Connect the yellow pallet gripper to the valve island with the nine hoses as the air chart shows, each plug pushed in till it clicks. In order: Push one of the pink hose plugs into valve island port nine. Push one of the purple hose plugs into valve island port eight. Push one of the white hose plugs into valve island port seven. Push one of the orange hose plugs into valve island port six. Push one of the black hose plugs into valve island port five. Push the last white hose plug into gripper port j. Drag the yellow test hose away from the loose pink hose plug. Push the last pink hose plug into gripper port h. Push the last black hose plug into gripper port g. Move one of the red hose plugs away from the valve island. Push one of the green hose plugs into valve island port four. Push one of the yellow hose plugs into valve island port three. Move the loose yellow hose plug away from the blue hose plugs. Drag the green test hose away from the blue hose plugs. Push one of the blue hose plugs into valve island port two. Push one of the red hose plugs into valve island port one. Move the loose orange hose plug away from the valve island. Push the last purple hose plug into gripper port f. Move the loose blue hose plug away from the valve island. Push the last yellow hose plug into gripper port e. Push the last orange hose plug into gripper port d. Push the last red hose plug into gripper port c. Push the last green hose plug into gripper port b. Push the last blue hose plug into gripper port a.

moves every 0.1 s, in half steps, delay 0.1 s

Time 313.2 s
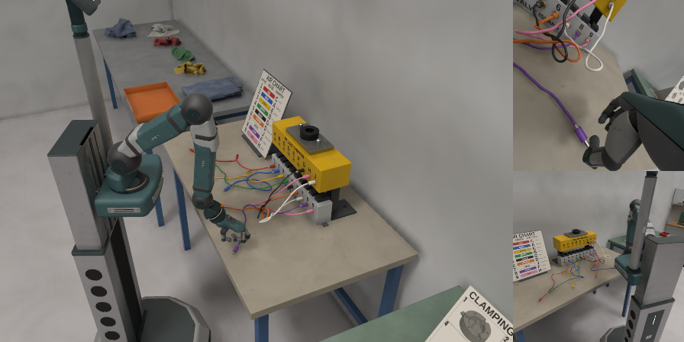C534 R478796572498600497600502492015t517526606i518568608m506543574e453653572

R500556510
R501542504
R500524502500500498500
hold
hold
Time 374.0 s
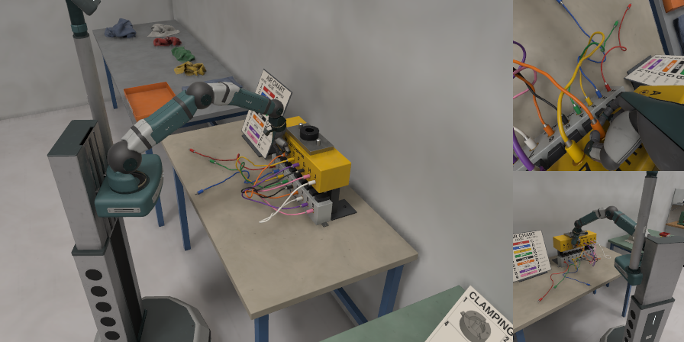C534 R531758670554576464465559573008t520530606i519562608m506545562e449665624

Rt498497501i499505500m500499508
R502498502t499500500m500500508
R493486507500500500500m500500509
R479470511500498500500m500501508
R458456504500498500500m500502508
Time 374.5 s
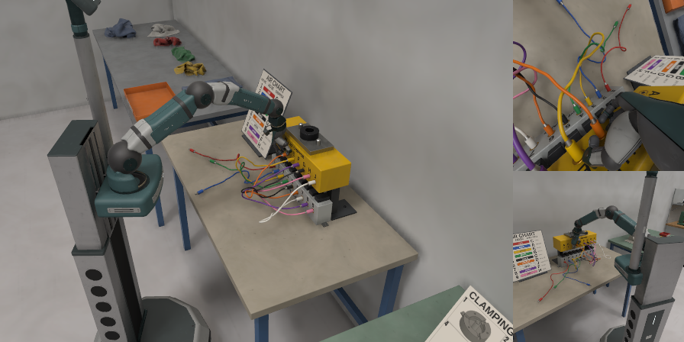C534 R531756670554576465465559573015t517526607i517568608m506543575e447662624

R441450495m500501501
R423468512504506501500m500500498
R411494540510516502500m500499498
R407520565514522502500m500499498
R407532577517526503500m500500498
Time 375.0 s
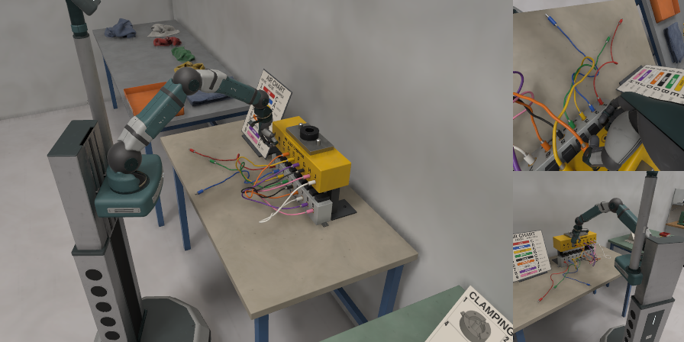C534 R512749676552578465469555578015t517526606i517568608m506543577e436649624

R405538582517528505500m500500498
R406538583517526507500
R404540584519526507500
R404538584520526509500
R404538584520528511500
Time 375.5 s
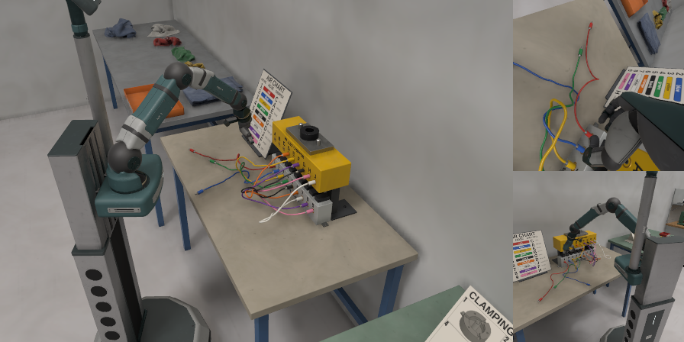C534 R490759695541585467486542590015t517526606i517568608m506543575e429650632

R405538582520526511500
R403538582520526513500
R403536582520526513500
R403538582521526515500
R403540582521526517500
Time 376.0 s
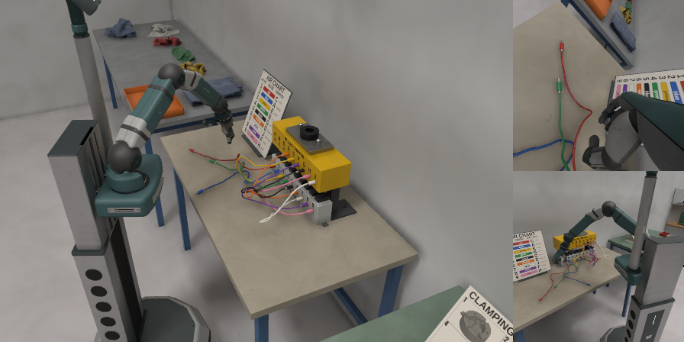C534 R462770719522595476507523597015t517526606i517568608m506543575e419657645

R405538582519526517500
R405540582519526519500
R405540582520526521500
R407540579520526521500
R411540577518526522500
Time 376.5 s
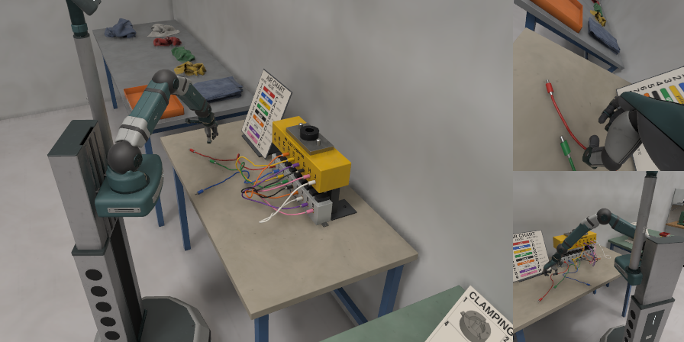C534 R440780739502599488526511596015t517526606i517568608m506543575e412666654

R416536572516524522500
R432530557513518518500
R450520540510514513500
R473510522507508507500
hold
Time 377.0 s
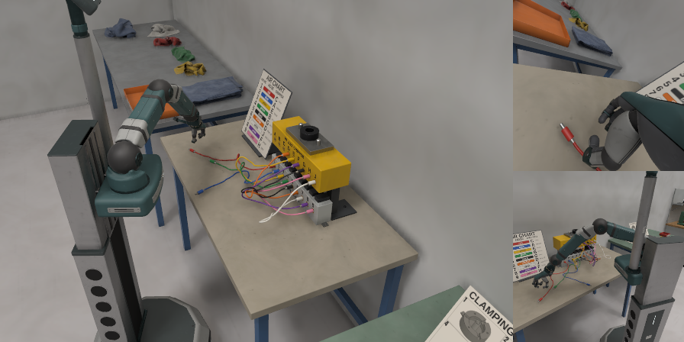C534 R419789756483599502543506590015t517526606i517568608m506543575e404679661

hold
hold
R488526500504498499500
R476552500506496499500
R470568501506494497500
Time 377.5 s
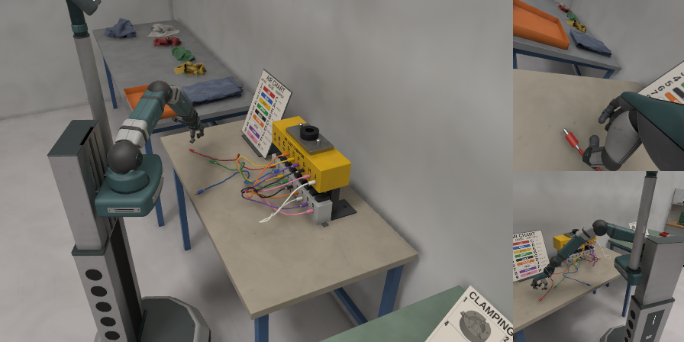C534 R417792756483598504543503590015t517526606i517568608m506543575e403683662

R472568502506494497500
R482560501
R492544499
R498524498502500500500
hold
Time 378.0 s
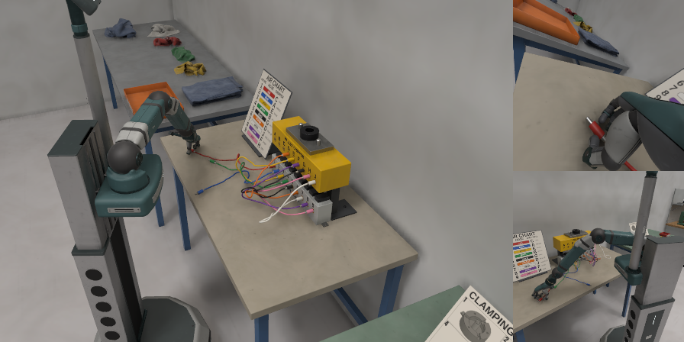C534 R412807757484599507540500592015t517526606i517568608m506543575e401693665

hold
hold
Rt500505500i500495500
hold
Ri500495500
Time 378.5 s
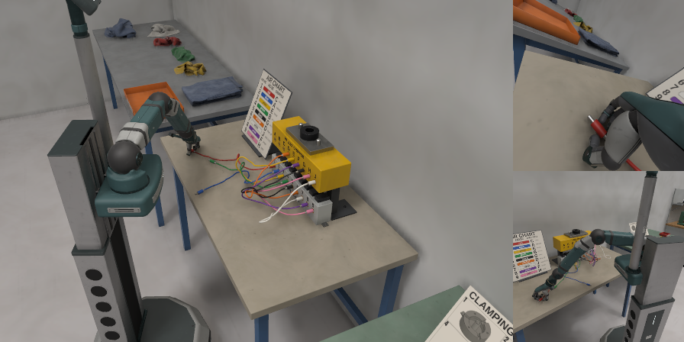C534 R412807757484598507540500592012t517528606i517566608m506543575e401693665

Ri501495500
Ri501495500
Rt500502500i501495500
Rt500503500i500495500
Rt500502499i500497498m500500499
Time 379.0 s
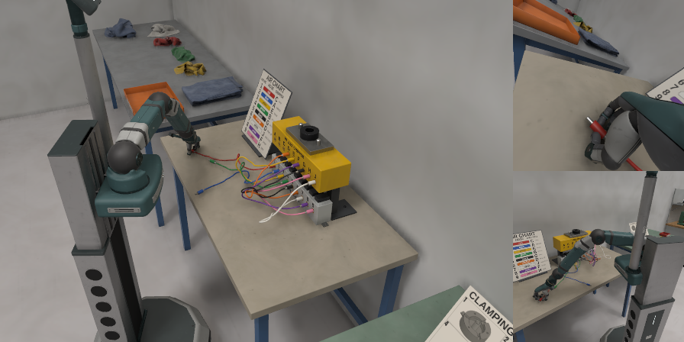C534 R412807757484598507540500592004t517532606i518559608m506543575e401693665

R500502500t501510495i502490494m500500497
Rt502517490i503484489
R500498500t503519489i504482488m500500497
R500484500t503520489i503481488m500500497
R500470500t503519490m500500497
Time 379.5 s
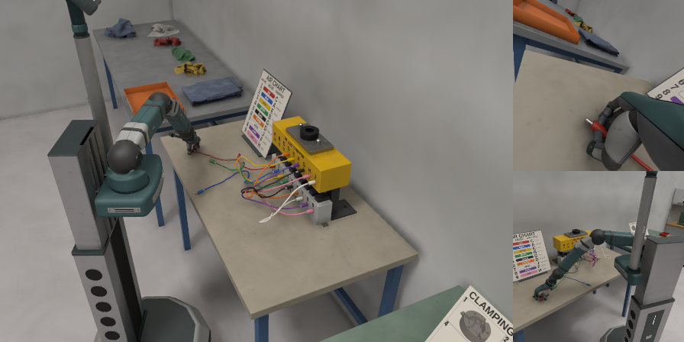C534 R412806757484598507540500592001t517535604i519557607m506543570e401692665

R500464500t503518491m500500497
R500466500m500500497
R500478500
Rt504518490m500500497
hold
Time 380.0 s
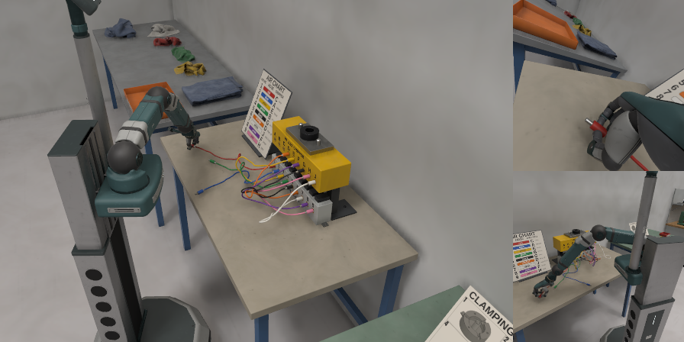C534 R412800757484598507540500592000t517535605i519557608m506543567e401687664

hold
R505476491497496496500m500501498
R509448482495492495500
R517418469491488491500
R525410456486482486500
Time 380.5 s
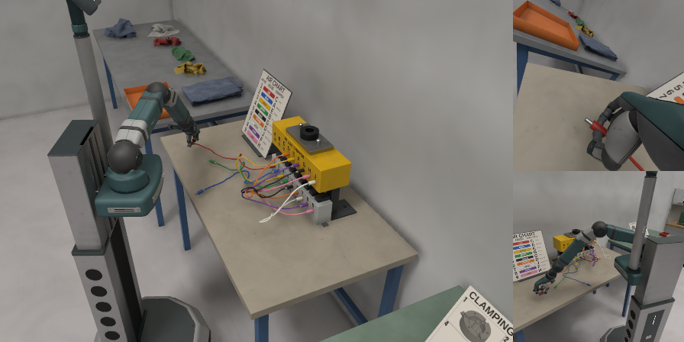C534 R414793754487599504537501593001t517535605i519557608m506544563e401681662

R538424433480472479500
R547454412474462474500
R555478398469456472500
R560494393468452475500
R562504389466452477500
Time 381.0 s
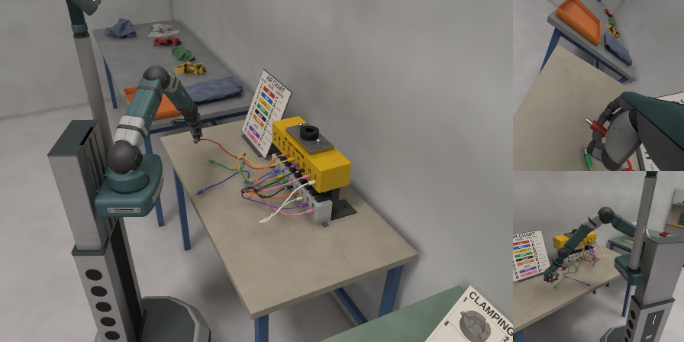C534 R428779730513597482504518598001t517535605i519557608m506544563e406659652

R560514391467452481500
R553546409474460486500
R539580427478468491500
R511592442485476494500
R485582454491482497500
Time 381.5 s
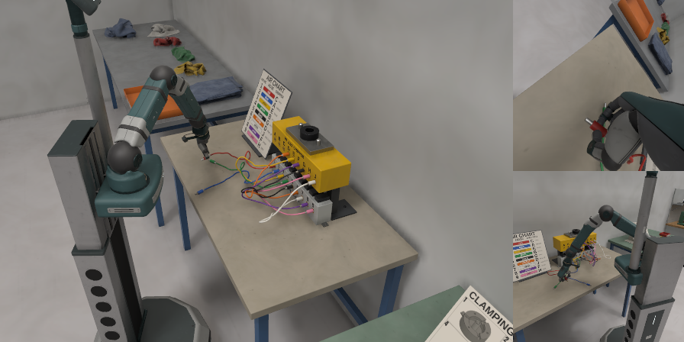C534 R439793708532589469476539589001t517535605i519557608m506544563e413662651

R461560457496486499500
R448540464500488500500
R447528470500490500500
R454522475500492500500
R471512484
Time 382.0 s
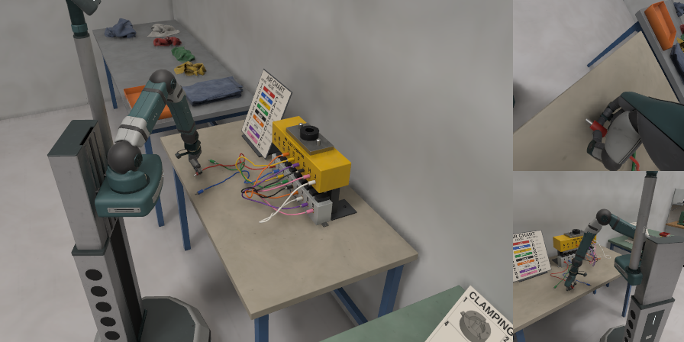C534 R427804699536589471467541585001t517535605i519557608m506544563e409665654

hold
hold
Rt503515493i503483489m500501499
Rt503511495i502487492m500501498
Rt503507497i502490494
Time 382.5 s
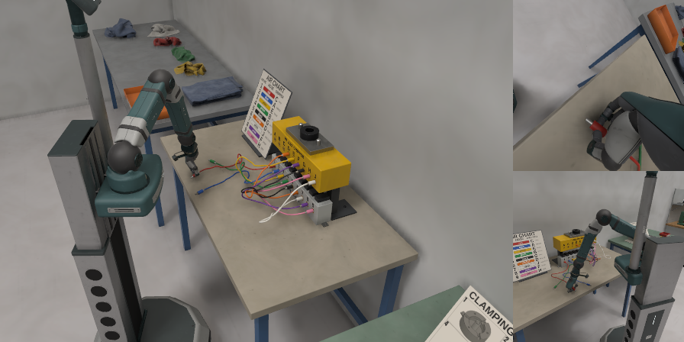C534 R426804698536589472467541585001t517535605i519557608m506545563e409665654

Rt501504498i500495497m500500499
Rt499500500i498499500m500499501
Rt499498500i498501500
Rt500496500i500503499
Rt499492499i499510499m500500503
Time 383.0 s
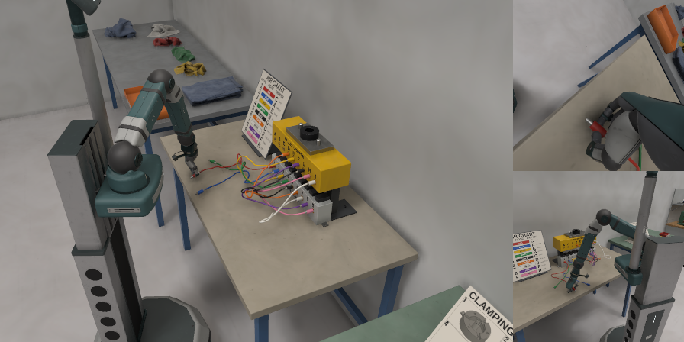C534 R426804698536589472466541585005t517532606i519559608m506544562e408665654

Rt500491500i499511499m500499506
Rt500495500i498511500m500500507
Rt500499501i498508501m500500506
R498494502m500500506
R495476505500498500500t500501500
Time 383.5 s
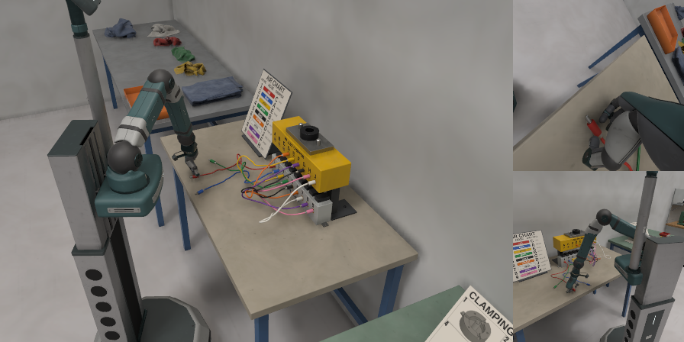C534 R425804698536589472467541585017t517525606i517570607m506544570e408665654

R493452507i500499501
R491432505i500496500m500500501
R497436505495516507500
R505458503488546516500i500497500
R511482504485572523500
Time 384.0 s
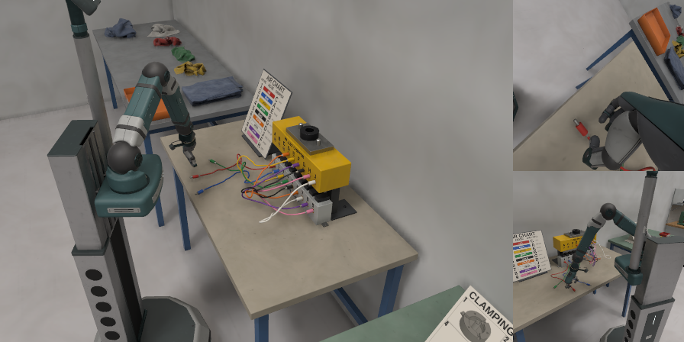C534 R424790699527589465476542588016t517525606i517569608m506543574e406656649

R512494502481588523500i500499500
R512500500479594521500
R514502498478596518500
R514502496478594514500
R513502494477596510500
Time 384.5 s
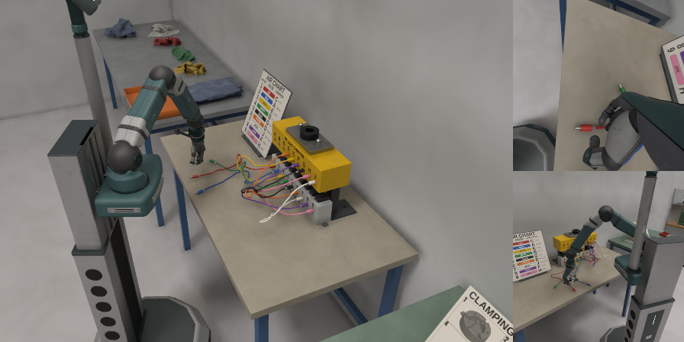C534 R425790699472581449539559571015t517526606i517568608m506543574e412661651

R511500494475594506500
R509502493472594502500
R507502493471594498500
R507502491469594495500
R505498491466592491500
